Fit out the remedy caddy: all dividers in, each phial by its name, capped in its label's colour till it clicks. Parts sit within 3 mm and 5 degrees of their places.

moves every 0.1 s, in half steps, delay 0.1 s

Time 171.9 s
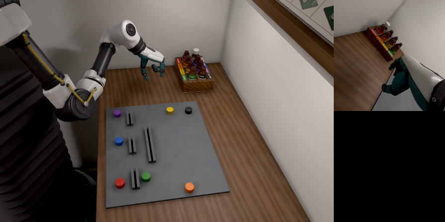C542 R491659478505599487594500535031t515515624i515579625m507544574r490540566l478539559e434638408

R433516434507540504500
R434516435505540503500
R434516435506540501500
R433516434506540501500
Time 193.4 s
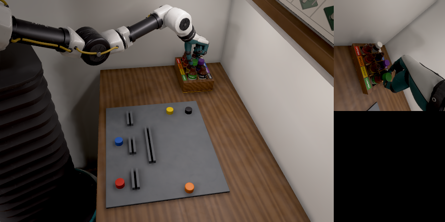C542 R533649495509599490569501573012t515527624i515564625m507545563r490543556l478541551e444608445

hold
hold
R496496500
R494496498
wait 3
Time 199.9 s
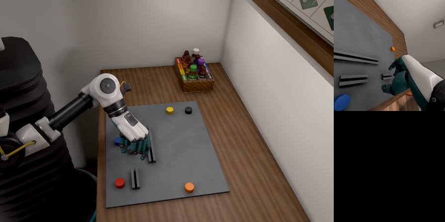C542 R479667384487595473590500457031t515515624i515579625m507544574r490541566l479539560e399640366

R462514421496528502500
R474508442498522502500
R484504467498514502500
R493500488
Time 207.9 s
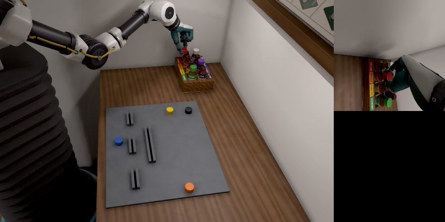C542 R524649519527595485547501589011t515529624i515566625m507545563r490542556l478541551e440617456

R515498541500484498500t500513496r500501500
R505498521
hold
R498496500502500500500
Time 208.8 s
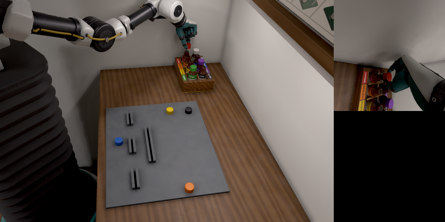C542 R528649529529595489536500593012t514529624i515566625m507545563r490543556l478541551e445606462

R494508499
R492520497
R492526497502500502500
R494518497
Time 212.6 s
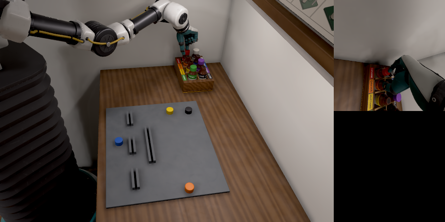C542 R526653523515599493536501593021t515521624i515569625m507544574r490540566l479539560e448607457

Ri500509502
Ri500510502
Ri500511502
R491540492t500495500i500518502
R491520492495500503500t500494500i501520501
R491498490502500500500i501521501
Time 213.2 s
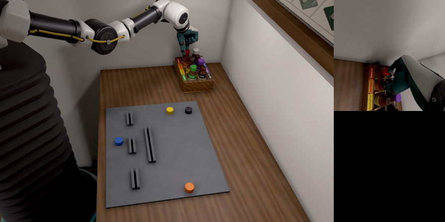C542 R526653523515599493536501593022t515520624i515570625m507544574r490540566l479539560e449606458

R497482483502506500500t500498500i501516500
R505466472500514500500
R513464445496524497500i499495500
R519482414496534497500i499489500
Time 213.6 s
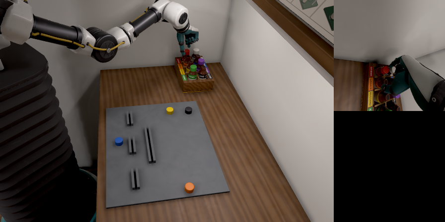C542 R526650520515599494539499592037t515515624i516591626m506544574r490540566l479539560e447612454

R524496393496540497500i499489500
R527504387498542498500
R527508387496542497500
R525510387496542497500
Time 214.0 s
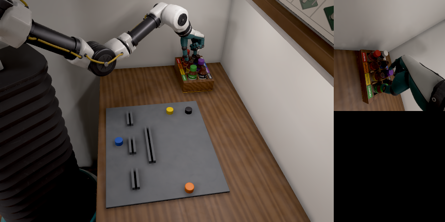C542 R531649501514598489561500580032t515515624i515580626m506544574r490540566l479539560e447620444

R522508386496542497500
R518506385496542497500
R515506387496544497500
R513508387496544497500
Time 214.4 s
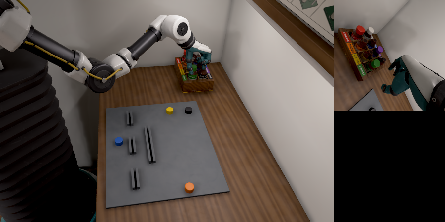C542 R536651479512598484581500559031t515515624i515579626m506544574r490540566l479539560e448627430

R509508386496542499500
R507508386496542499500
R503508385496542499500
R500508384496542499500
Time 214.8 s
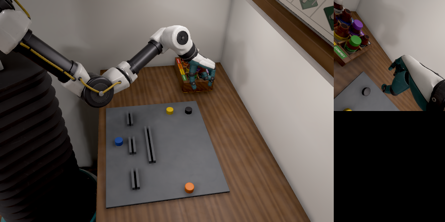C542 R539653456507597479594500533031t515515624i515579626m506544574r490540566l479539560e448629416

R496508384494542499500
R494506383494542499500
R491508385496542499500
R489506385496542499500
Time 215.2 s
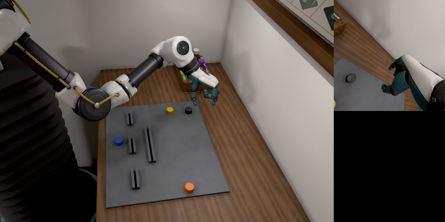C542 R538655433501597475600500505031t515515624i515579626m506544574r490540566l479539560e449629400

R485508386496542501500
R481508385496542501500
R479508387496542501500
R475506386496544501500
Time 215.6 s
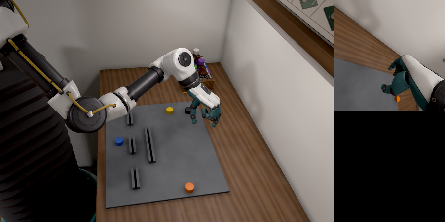C542 R536658410494596474597500477031t515515624i515579626m506544574r490540566l479539560e450624383

R473506386496544501500
R471506387497542504500
R466508389497542504500
R466512393498542502500
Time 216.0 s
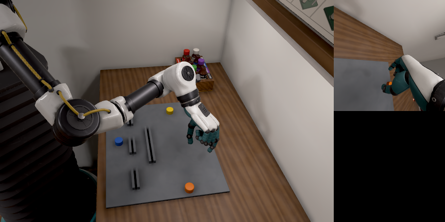C542 R531660388485596474586500450031t515515624i515579626m506544574r490540566l479539560e450612364

R468526403496540501500
R473538420498536502500
R480544448498530502500
R490538476498520502500
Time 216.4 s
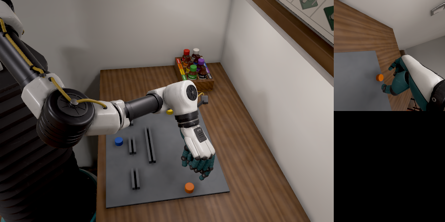C542 R525665369478595478570500429031t515515624i515579626m506544574r490540566l479539560e451598354

R494524497500510502500
hold
hold
hold
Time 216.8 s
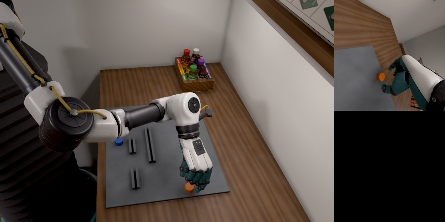C542 R524671365475595480563500422031t515515624i515579626m506544574r490540566l479539560e449606357

hold
hold
R498494500
hold
hold
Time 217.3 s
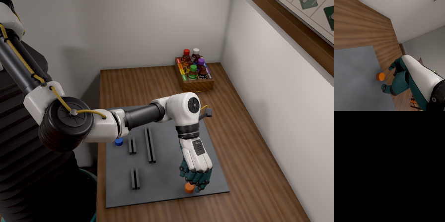C542 R524670365475595480563500422031t515515624i515579626m506544574r490540566l479539560e449605357

hold
R500514502t500503500i500494499
R499532504
R499540504t500503500i500495500
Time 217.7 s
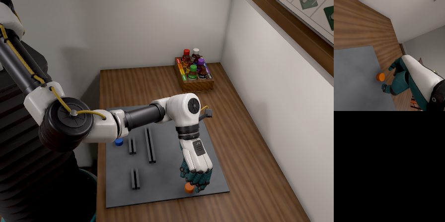C542 R524672365475595480563500422028t515516624i515576625m506544574r490540566l479539560e449606357

R499530504t500504500i500496500
R500514502t500504500i500496500
R498504502t500504500i500495500
Rt500504500i500496500
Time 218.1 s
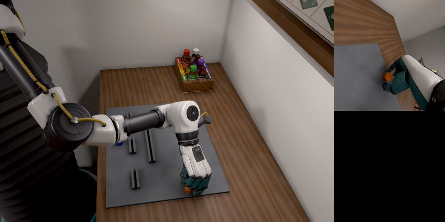C542 R524678365475595480563500422021t515521624i515571625m506544574r490540566l479539560e447614362

Rt500504500i500496500
Rt500504500i500495500
Rt500504500
Rt500504500i500495500
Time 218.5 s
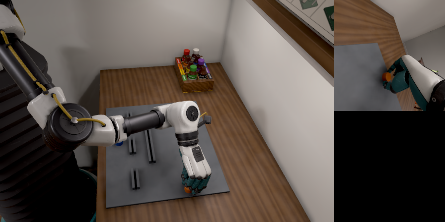C542 R524678365475595480563500422015t515525624i515566625m506544574r490540566l479539560e446614362

Rt500503499i501496499
Rt501508498i502491497m500500498r500501498l500501498
Rt501514496i502487495m500500497r500500497l501500497
Rm500500497r500500497l501501497
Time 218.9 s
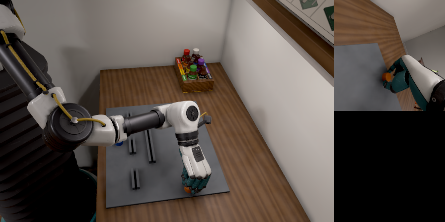C542 R524678365475595480563500422013t515526624i516564625m507544573r490540564l478539559e446614362

R498482502500498500500t501514496i502488496m500500497r500500497l501501497
R497460504500494500500m500500497r500500497
R495436519498486500500t501513497m500500497r500500497l500500498
R486422544500476500500
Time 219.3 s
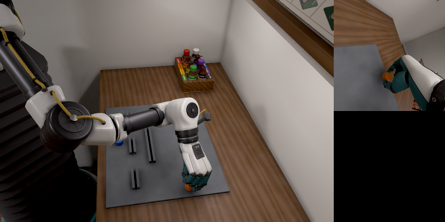C542 R524674366476595479565500424012t515527624i516564625m507544569r490540561l479540555e447611360

R473426575500468500500m500500497r500501497l500500498
R464444601500462500500
R460466615500462500500m500500497l500501498
R465480622502462502500m500500497r499501498
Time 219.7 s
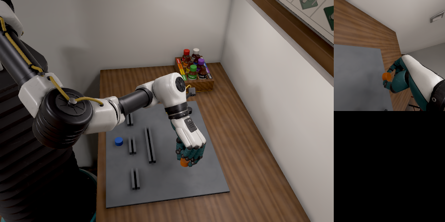C542 R519662381481595474580499440012t515527624i516564625m507544566r491541558l479540553e451596352

R471484623502464502500
R474486625502464500500m500501498r499501499l500501499
R480486627500464500500
R484488627500462500500
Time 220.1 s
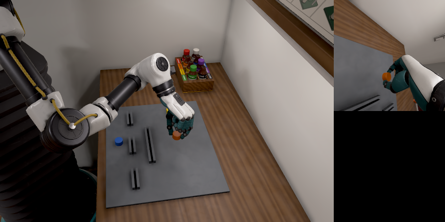C542 R514659404488595471592500462012t515527624i516564625m507545563r490542556l478541551e443621366

R490488628500462500500
R492486629500462498500
R497486625500464498500
R501488624500464500500
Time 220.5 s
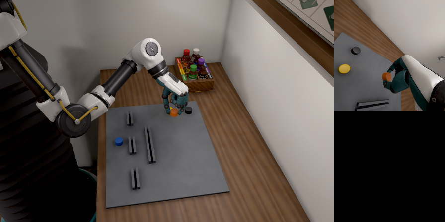C542 R512657429496595469599500486012t515527624i516564625m507545562r490542556l478542551e435637393

R505488623500462500500
R508486621502462500500
R510486621502462500500
R514486622502464500500
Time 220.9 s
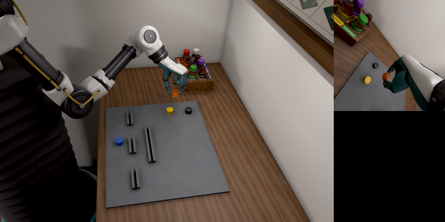C542 R514655453503595469599500511012t515527624i516564625m507545562r490542556l478542551e431640416

R516486622500462498500t502514497i501487497r500501500
R518486621502462498500
R520486619502464498500
R523486617502464500500
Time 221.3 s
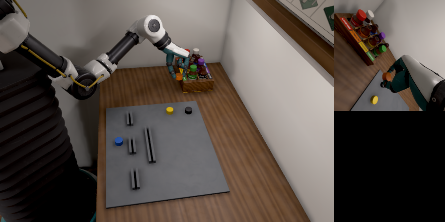C542 R518652477511595470593500536012t516528624i515564625m507545562r490543556l478542551e431635435

R525486616502462500500
R527486616502462500500
R527486612502464498500
R527486606502466498500
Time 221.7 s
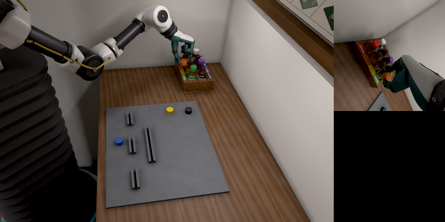C542 R524650500518595474581501558012t516528624i515565626m507545562r490543556l478542551e435626449

R522490587502472500500
R517492566502480500500
R510494538502488500500
hold
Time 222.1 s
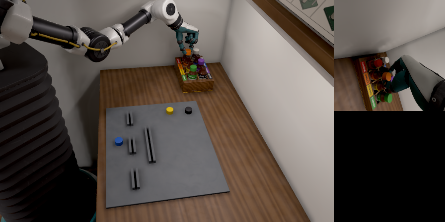C542 R528649517522595478570501571012t516528624i515565626m507545562r490543556l478542551e441614459

Rt500512497
hold
hold
hold
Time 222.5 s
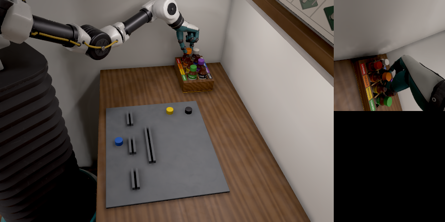C542 R529649517522595479569500572012t516528624i515564626m507545562r490543556l478542551e441612460

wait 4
R498510500
R500522500
R500526500
R498518500
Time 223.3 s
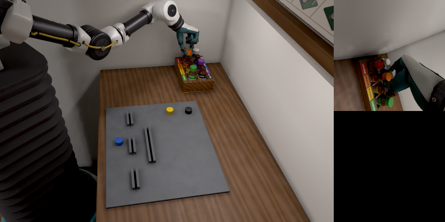C542 R529651517522595479569500572012t516528624i515564626m507545562r490543556l478542551e441612459

R498514500
R496514499
R496512499
R496512499
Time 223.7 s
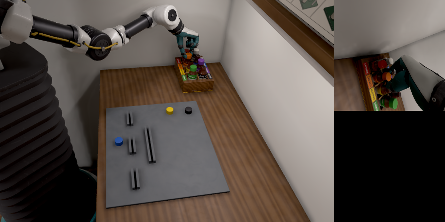C542 R529655517522595479569500572012t516528624i515564626m507545562r490543556l478542551e441613459

hold
hold
hold
hold
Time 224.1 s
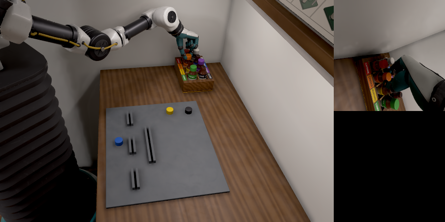C542 R529657518522595479569500572012t515528624i515564625m507545562r490543556l478542551e441613459

R498502498t500506499i501493498
R496500497t501500500i500500501
R496496497t500498500i500502500
R496490499498500500500t500496500i500504500
R498476500498500498500t500493500i500507499m500500502r500499502l500499501
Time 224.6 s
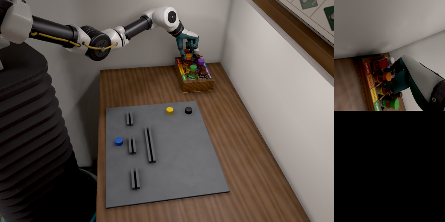C542 R529657517522595479569500572015t515525624i515566626m507545562r490543556l478542551e441613459

R494466499t500495500m500499506r500499504l500500503
R484470485505500505500t500498500l500499504
R474480473512500512500i500501500m500500506r500499506
R475490469515500517500m499500506l501497504
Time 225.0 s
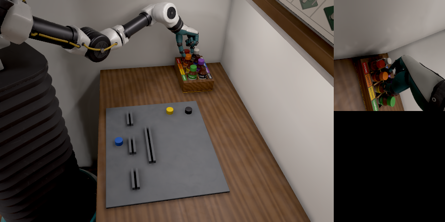C542 R528652516521596480569500572023t515520624i515573625m507544568r490542560l478541555e441614459

R482494477515498517500r500499505l501498503
R490502488510498512500m500500502r500500502l501499503
R494506497505500505500m500500502r500500502
R496512501499502504500r500500501
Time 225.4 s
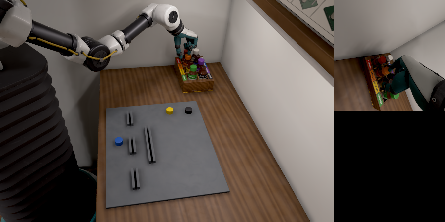C542 R525652512512599489568500573023t515521624i515573625m506544573r490540565l479539559e441619453

R496516501497500504500
R496524499495500505500
R496532499493500505500
R496538499493500507500
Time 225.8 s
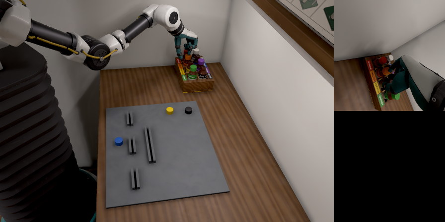C542 R525653513511599489569500573022t515521624i514572625m506543574r490540566l479539559e442618453

R494544499492500509500
Ri501503502
hold
R491544494i501505503
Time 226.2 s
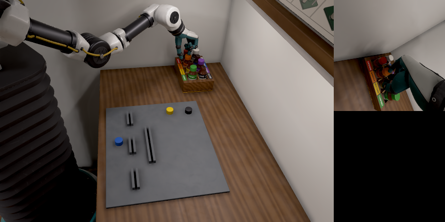C542 R525653513511599489569501572021t515521624i515569624m506543574r490540566l479539559e443617454

hold
Ri501507502
R491532494493498507500t500495500i502515502
R491508494498498502500i502516502
R488490490500502500500i502516501
R485476483500508502500t500498500i502511500
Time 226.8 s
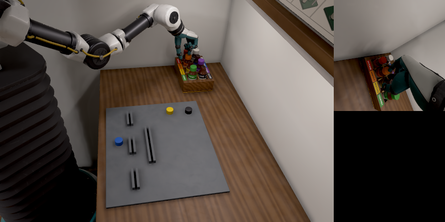C542 R525652513512599489569500573028t515517624i515577626m506544574r490540566l479539559e442618453

R475472465500518502500i501505499
R458480436502528502500i499495499
R442502411502536502500i498492499
R438512400504538503500i498493500
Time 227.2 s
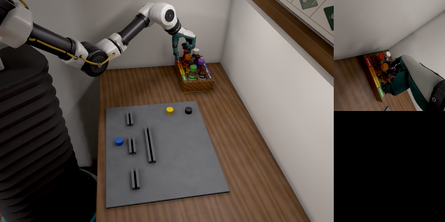C542 R521649506510599489576500565034t515515624i517585626m506544574r490540566l479539559e438624449

R440520398504540503500
R442522399504540503500
R442522399502542502500
R440520398502542502500
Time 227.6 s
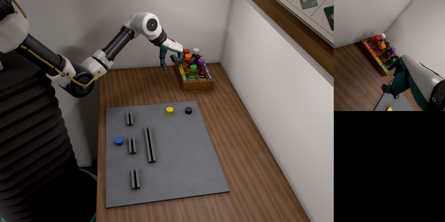C542 R509653487506599490590499543031t515515624i515579626m506544574r490540566l479539559e427637436

R438520398504540503500
R438520398504540503500
R439522396504542501500
R440520398502542500500
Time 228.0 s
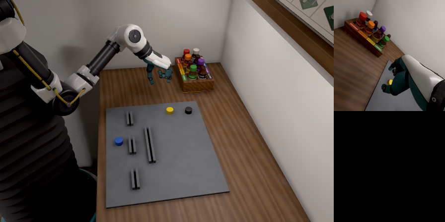C542 R497658467502600492599500516031t515515624i515579626m506544574r490540566l479539559e416644422

R440522398502540500500
R442520401502540500500
R442522401504540501500
R440522400504540501500
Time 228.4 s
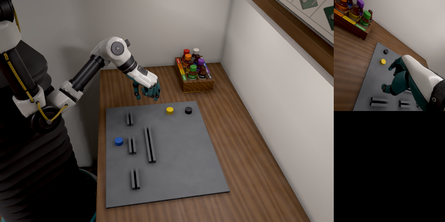C542 R486662447500600495599499489031t515515624i515579626m506544574r490540566l479539559e406647405

R438522398504540499500
R440520400502540498500
R442520403502540498500
R446518412502536500500
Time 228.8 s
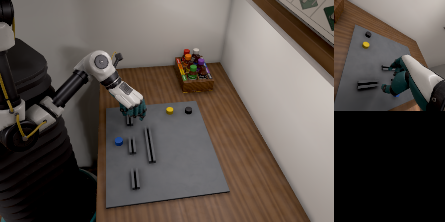C542 R474667426500600498593500462031t515515624i515579626m506544574r490540566l479539559e396644385

R456516427502530500500
R468510448500522500500
R481506470500514500500
hold
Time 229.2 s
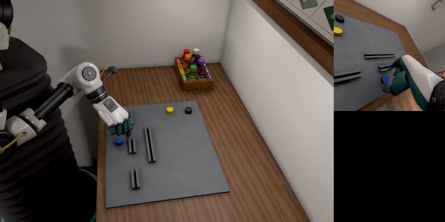C542 R466670411500600500583500444031t515515624i515579626m506544574r490540566l479539559e391637368

hold
hold
hold
hold
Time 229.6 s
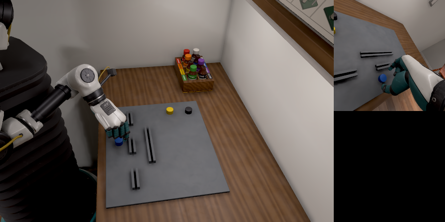C542 R465671409500600500581500441031t515515624i515579626m506544574r490540566l479539559e390636366

R501500506
hold
hold
hold
R500516502t500504500i500494500
